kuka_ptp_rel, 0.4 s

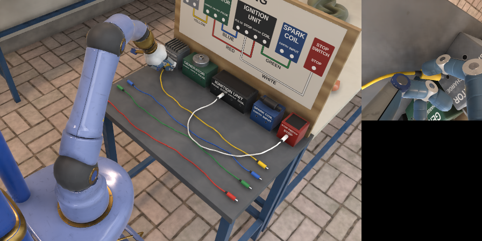R joints -24 36 8 88 -37 38 62, 629 243 19, 48 -6 -87, 87 -9 49, 19, tips 0 28 102, 12 2 132, -12 4 132. Torso joints 377. Base. Camera -163 -535 910, 52 44 -73, 69 -72 5

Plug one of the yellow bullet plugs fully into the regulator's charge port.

PTP_REL {A1 0.59, A2 1.59, A3 0.23, A4 -2.79, A5 0.64, A6 1.16, A7 -1.09}
GRIP(3.9)
